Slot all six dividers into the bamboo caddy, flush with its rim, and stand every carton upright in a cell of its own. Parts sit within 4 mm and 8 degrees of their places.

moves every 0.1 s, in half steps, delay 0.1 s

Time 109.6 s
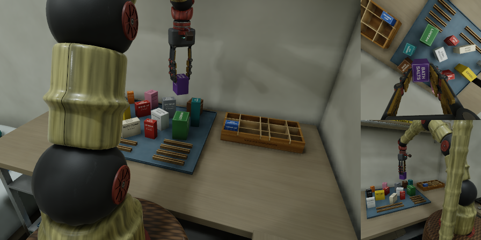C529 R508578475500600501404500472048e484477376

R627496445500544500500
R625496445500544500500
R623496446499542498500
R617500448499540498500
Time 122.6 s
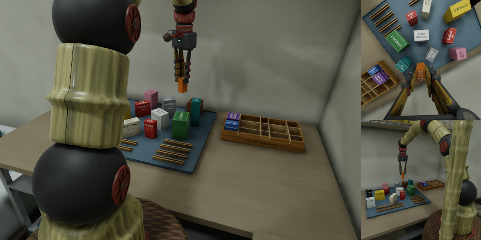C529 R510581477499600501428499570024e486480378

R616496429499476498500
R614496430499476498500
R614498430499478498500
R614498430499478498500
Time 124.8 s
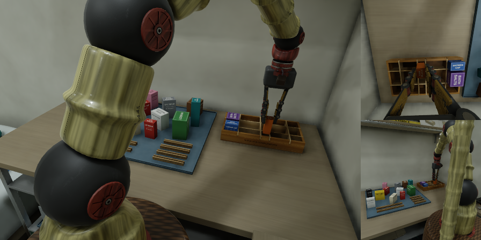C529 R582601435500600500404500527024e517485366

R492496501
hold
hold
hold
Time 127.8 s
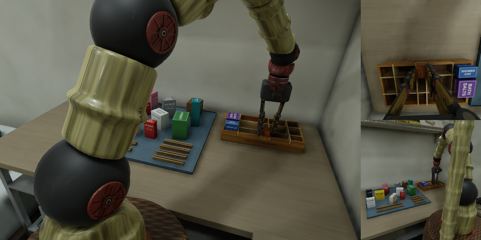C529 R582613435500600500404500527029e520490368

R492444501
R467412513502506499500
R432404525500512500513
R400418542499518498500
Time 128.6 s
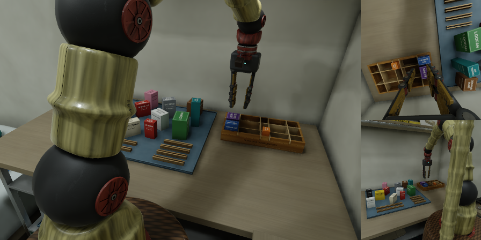C529 R545592450501600500412500548042e500477367

R368496553501524502500
R366496554501524502500
R367498555501524502500
R369498555503524501500
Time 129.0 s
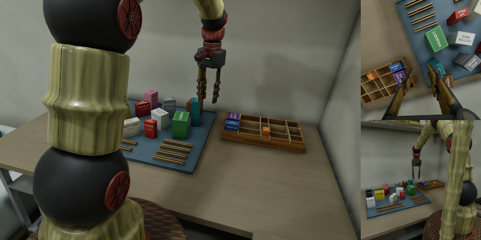C529 R521592460501600500421500561042e488477371

R369498555503522501500
R368496553501522502500
R368498553501524502500
R371498554501524502500
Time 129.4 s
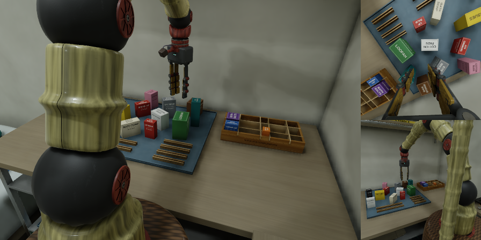C529 R490592473501600500434500575042e477479377

R372500554501524502500
R377504554503522501500
R383514548503520501500
R409534537501516502500
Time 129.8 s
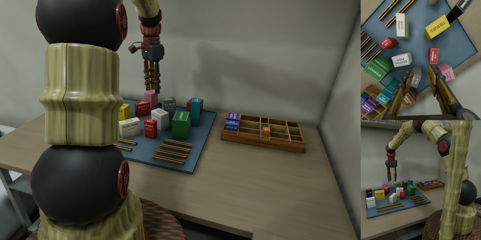C529 R464594484501600500446500584042e466484385

R439550525501512502500
R472546511
R492526503
R503508497
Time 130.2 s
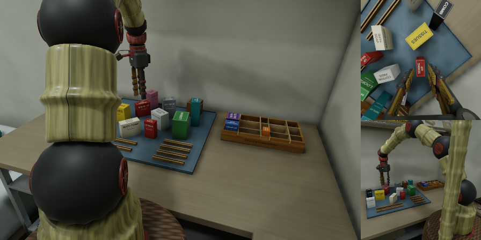C529 R458602487501600500450500586042e462490391

hold
hold
hold
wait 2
R506496498
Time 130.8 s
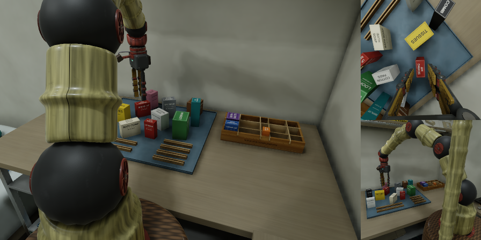C529 R458603487500600500450500586042e463490391

R508496497
hold
hold
hold
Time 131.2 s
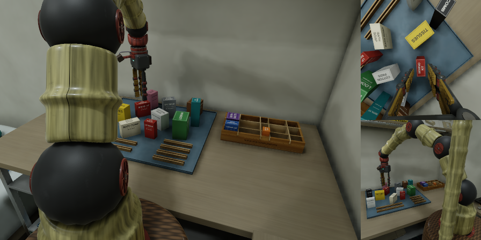C529 R459603487500600500450500586042e463490391

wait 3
R501506497
R501516496
R499530496
R499536498
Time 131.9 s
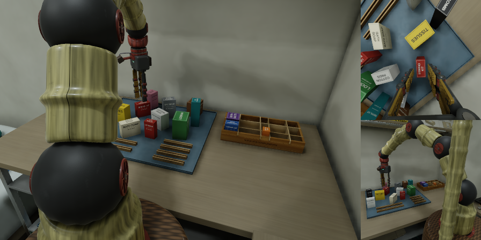C529 R459607487500600500450500586042e463491392

R501530497
R503518497
R501506497
R501502497
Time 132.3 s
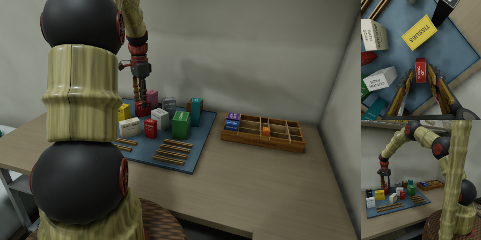C529 R459612487500600500450500586042e463493393

hold
R501498497500500500485
hold
R501496497
hold
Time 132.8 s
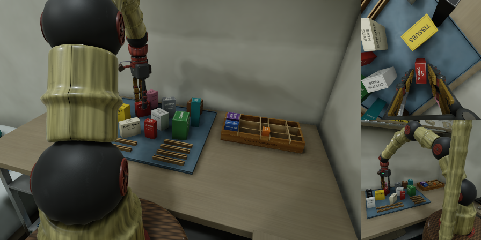C529 R459612487500600500450500586042e463493393

hold
hold
hold
hold
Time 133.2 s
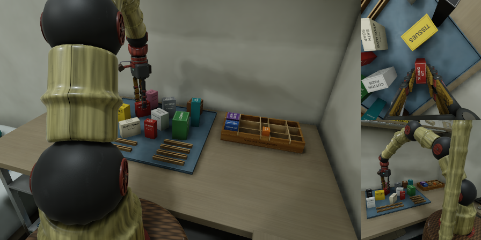C529 R459612487500600500450500586030e463493393

hold
R501496497501500502496
hold
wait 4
R501472497
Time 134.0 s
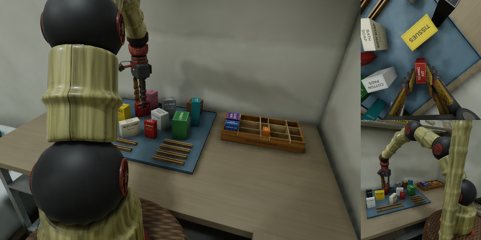C529 R459612487500600500450499586029e463493393

R505444496
R522412490502502499500
R545396478500506500500
R581386466500514500500
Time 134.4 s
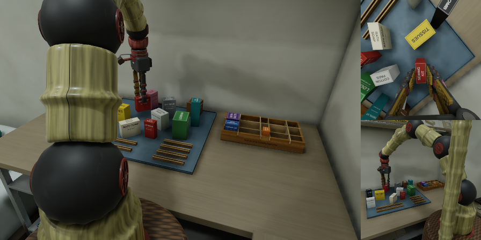C529 R463597485500600501451499587029e465486387

R613396453498520501500
R629424446498522501500
R631454445497522499500
R631480445497522499500
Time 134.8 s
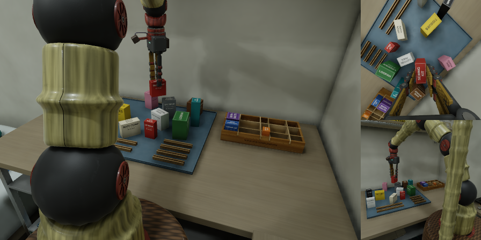C529 R484581476499600501463498593029e475476376

R631492445499522498500
R633498443499522498500
R633498445499524498500
R631498443499524498500
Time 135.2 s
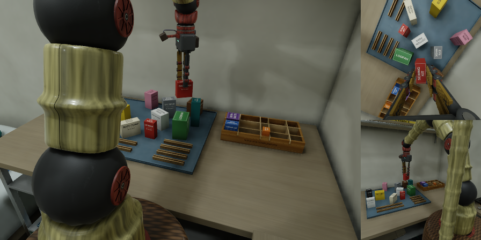C529 R511580465499600501478499598029e485474369

R631498443499522498500
R629498444499522498500
R629498446499522498500
R629498446499522498500
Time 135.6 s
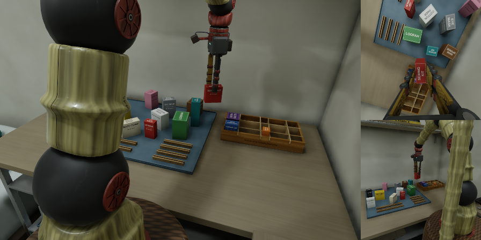C529 R542580452499600501496499600029e496474365

R629498444499522498500
R629498444499522498500
R629498446499522498500
R626498447499522498500
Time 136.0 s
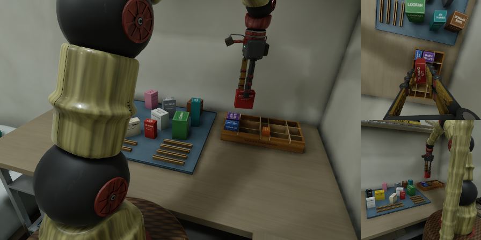C529 R570580441499600501513499599029e508477363

R619502447499522498500
R599520456499518498500
R575540466499514498500
R542558482
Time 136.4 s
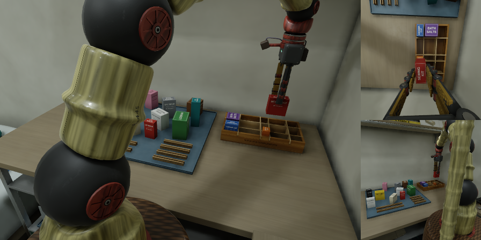C529 R590583433499600501525499597029e520483362

R514560491
R499544498
R496524499
hold
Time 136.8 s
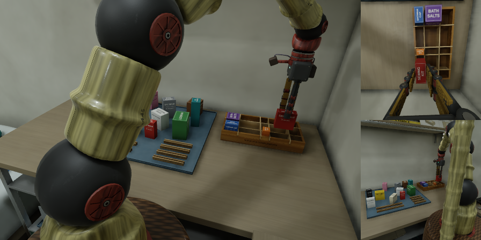C529 R594594431500600501527499596029e523487364

R497502497
hold
hold
hold
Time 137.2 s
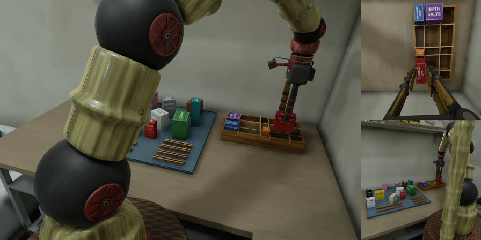C529 R594595431500600501527499596029e523487364

hold
R496494499
R493494498
hold
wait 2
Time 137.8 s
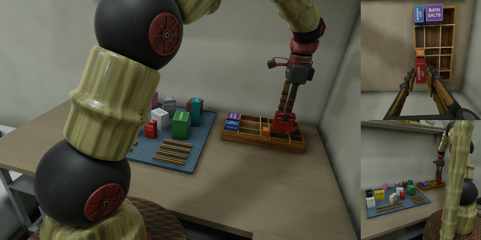C529 R594595431500600501527499596029e522487364

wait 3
R497500499
R497506499
R496518499
R497528499
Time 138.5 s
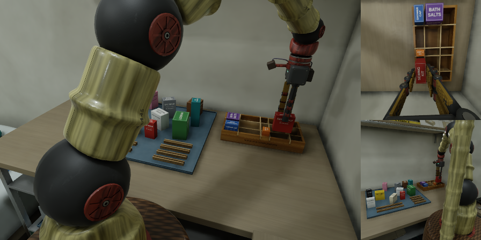C529 R593597431500600501527499596029e523488364

R497536497
R497540497
R497542499
R497540499
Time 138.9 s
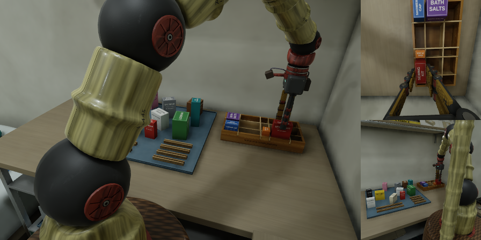C529 R593608431500600500527500596029e525491366

R497532499
R497522497
R497510499
hold
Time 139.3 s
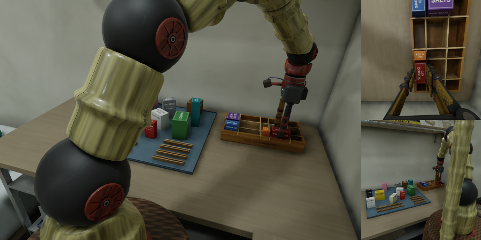C529 R593612431500600500527500596029e526493367

hold
R499496498500502500510
R499496498500502500504
hold
hold
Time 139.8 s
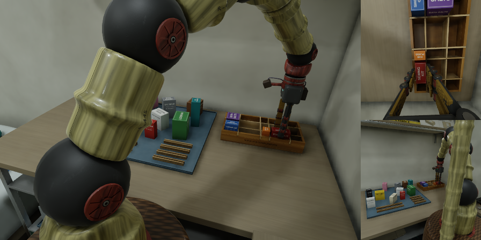C529 R593612432500600500527500596029e526493367

hold
hold
hold
hold
R497474499
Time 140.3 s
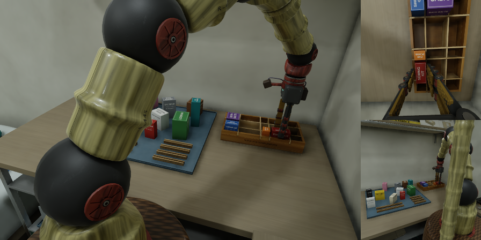C529 R593612431500600500527500596033e526493367

R495450497
R487432500
R468436500500500500504
R430456505500502500500
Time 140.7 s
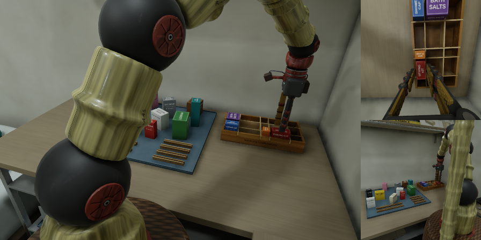C529 R591601432500600501527499596034e522488365

R391482507
R368496509500504500500
R362496511500504500500
R360496509501504502500
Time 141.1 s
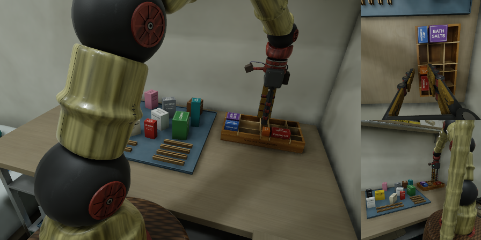C529 R569599434501600501530499596038e507479362

R360496509501504502500
R360498509499504503500
R358498512499504503500
R358498512501504502500
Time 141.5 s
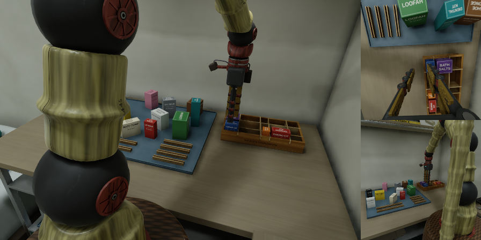C529 R536599436501600500532499595038e493473359

R358496512501506502500
R360496511
R360496511501504502500
R360498511501504502500
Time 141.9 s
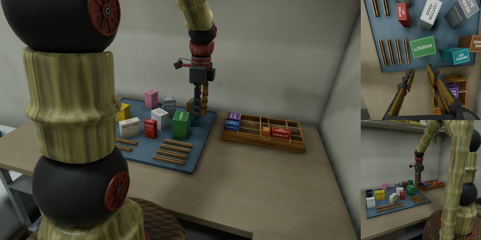C529 R507599439501600501535499593038e480469357

R360498511501504502500
R368496511501504502500
R385496509499504503500
R418498507
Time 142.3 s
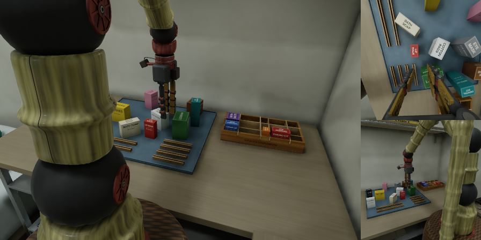C529 R482599441502600501538499593038e470468356

R453500505501502504500
R482506502
R496508499
R501506497
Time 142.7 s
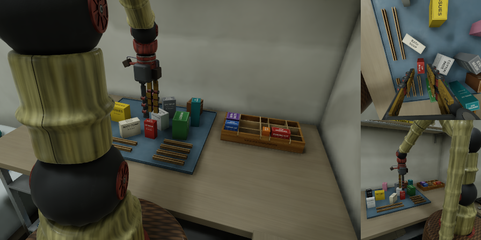C529 R473601442500600501539499592038e468469357

hold
R502498499
hold
hold
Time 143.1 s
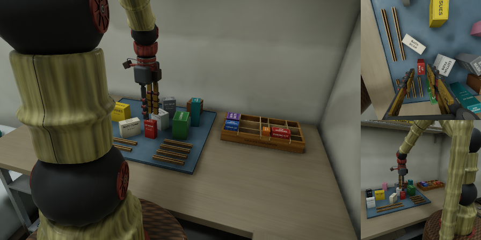C529 R473601442500600501539499592038e468469358

R501496497
hold
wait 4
R506498498
hold
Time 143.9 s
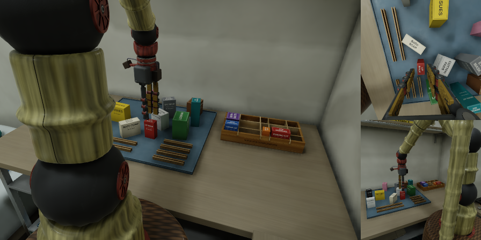C529 R473601442500600501539499592038e469469358

hold
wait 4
R501506497
R501514497
R501528496
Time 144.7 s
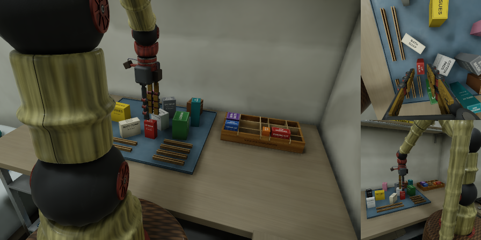C529 R473603442500600501539499592038e469469359

R501534497
R501532497
R501520497
R501508497
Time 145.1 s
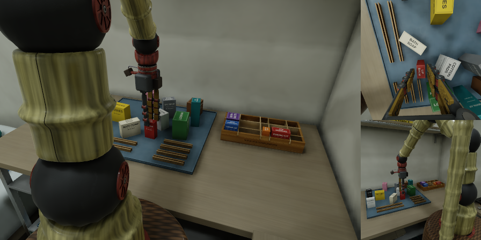C529 R473610442500600501539499592038e469472362

hold
hold
R502496499500500500484
hold
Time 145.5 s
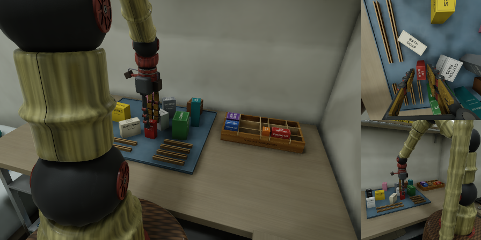C529 R473610442500600501539499592038e469472362

R501498497
hold
hold
hold
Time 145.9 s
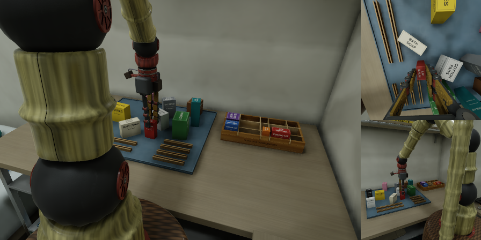C529 R473610442500600501539499592025e469472362

hold
hold
R502474499500500500496
R504448499
R510420499500496500500
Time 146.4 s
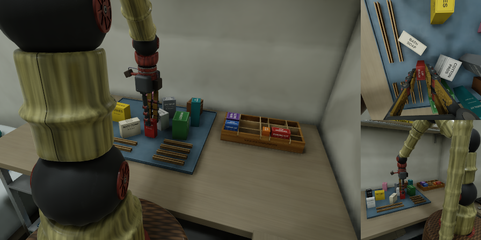C529 R473606442500600501539499592025e469470360

R523408499500490500500
R556406509500476500500
R593422513498462501500
R620452519498452501500
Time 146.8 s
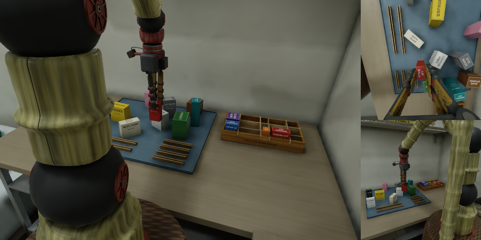C529 R484588443500600501523499597025e472466353

R631480519500448500500
R633496519499446498500
R632498517501444497500
R633498519501444497500
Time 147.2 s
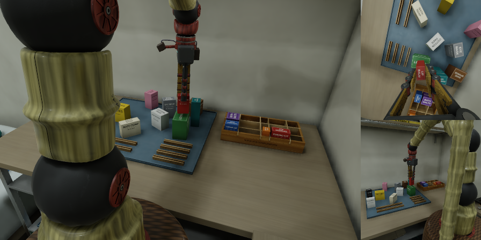C529 R511585448499600501485499599025e482468359

R632498517501444497500
R632500517501444497500
R633498519501444497500
R631498519501444497500
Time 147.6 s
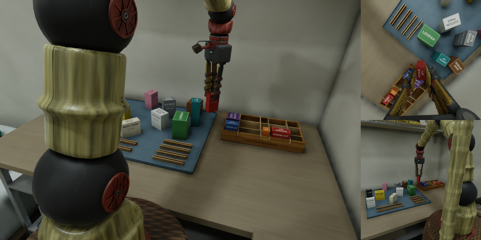C529 R539585452499600501447499585025e495475366

R630500517501444497500
R630498517501444497500
R628498518501446497500
R625498519501446496500
